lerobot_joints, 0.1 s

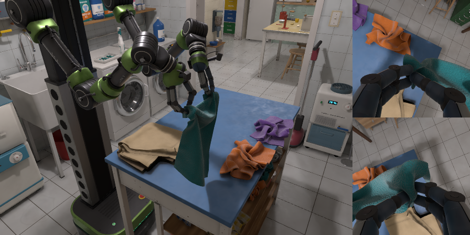R joints -4 34 98 35 -95 119, 702 -122 1234, 35 0 -94, -29 -95 -10, 0, tips 0 -8 141, 12 10 144, -12 9 144. L joints -13 35 96 29 -89 126, 701 35 1233, 35 0 -94, 31 -94 12, 0, tips 0 6 141, 12 -6 143, -12 -6 143. Torso joints 780. Base. Camera 1110 -744 1638, -51 70 -51, 82 57 -3
{"right_j1.pos": -3.7, "right_j2.pos": 34.3, "right_j3.pos": 98.4, "right_j4.pos": 35.5, "right_j5.pos": -94.6, "right_j6.pos": 119.4, "right_grip.pos": 0, "right_thumb_x.pos": 0.0, "right_thumb_y.pos": -7.6, "right_thumb_z.pos": 141.3, "right_index_x.pos": 11.5, "right_index_y.pos": 10.0, "right_index_z.pos": 143.9, "right_middle_x.pos": -11.5, "right_middle_y.pos": 9.4, "right_middle_z.pos": 143.8, "left_j1.pos": -13.1, "left_j2.pos": 35.2, "left_j3.pos": 96.1, "left_j4.pos": 28.8, "left_j5.pos": -88.5, "left_j6.pos": 125.8, "left_grip.pos": 0, "left_thumb_x.pos": 0.0, "left_thumb_y.pos": 6.3, "left_thumb_z.pos": 141.0, "left_index_x.pos": 11.5, "left_index_y.pos": -5.7, "left_index_z.pos": 143.1, "left_middle_x.pos": -11.5, "left_middle_y.pos": -5.7, "left_middle_z.pos": 143.2, "t1.pos": 780.3, "forward.pos": 0.0, "left.pos": 0.0, "turn_left.pos": 0.0}

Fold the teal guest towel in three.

{"right_j1.pos": -5.0, "right_j2.pos": 36.4, "right_j3.pos": 102.4, "right_j4.pos": 34.5, "right_j5.pos": -96.0, "right_j6.pos": 121.3, "right_grip.pos": 0, "right_thumb_x.pos": 0.0, "right_thumb_y.pos": 13.7, "right_thumb_z.pos": 128.4, "right_index_x.pos": 11.5, "right_index_y.pos": -8.0, "right_index_z.pos": 135.0, "right_middle_x.pos": -11.5, "right_middle_y.pos": -8.9, "right_middle_z.pos": 134.9, "left_j1.pos": -12.3, "left_j2.pos": 37.4, "left_j3.pos": 100.4, "left_j4.pos": 28.8, "left_j5.pos": -92.2, "left_j6.pos": 125.8, "left_grip.pos": 0, "left_thumb_x.pos": 0.0, "left_thumb_y.pos": -14.9, "left_thumb_z.pos": 128.1, "left_index_x.pos": 11.5, "left_index_y.pos": 10.1, "left_index_z.pos": 134.9, "left_middle_x.pos": -11.5, "left_middle_y.pos": 11.0, "left_middle_z.pos": 134.3, "t1.pos": 780.3, "forward.pos": -0.1, "left.pos": 0.0, "turn_left.pos": 0.0}
